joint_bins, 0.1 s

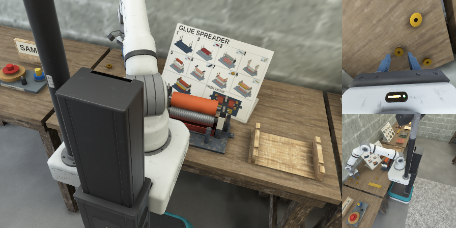R joints -29 55 82 0 42 56, 610 307 37, 0 0 -100, 46 89 0, 48. Torso joints 561. Base. Camera -502 -229 794, 72 19 -67, 31 -95 6

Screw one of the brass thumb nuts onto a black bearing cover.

128 128 128 128 128 128 111 128 128 128 128
